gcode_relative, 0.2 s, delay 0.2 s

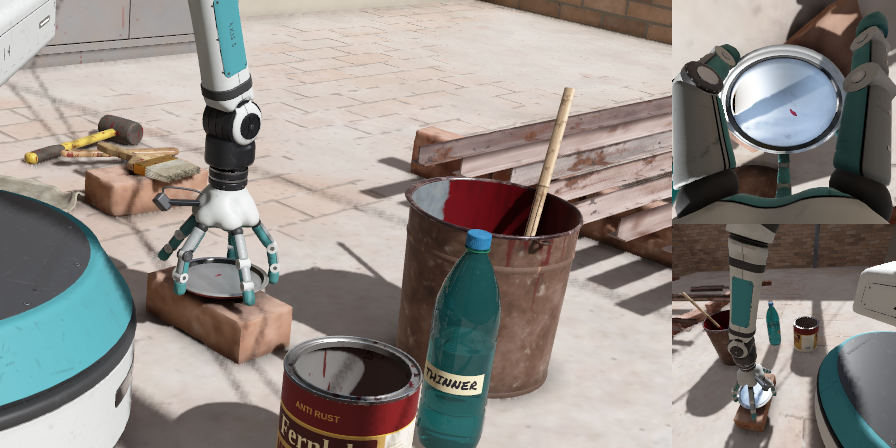R 392 392 95, 0 1 -100, 71 71 1, 146, tips 0 -82 147, 101 -33 139, 48 66 147, -48 65 147, -101 -33 139. Camera 457 -1233 792, 6 94 -34, 99 -3 10

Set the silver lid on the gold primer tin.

G91 G1 X0.3 Y0.1 Z15.5 A0.0 B0.0 C0.0 S131.7
M100 (index) -6.3 2.0 4.3
M100 (little) 6.3 2.0 4.3
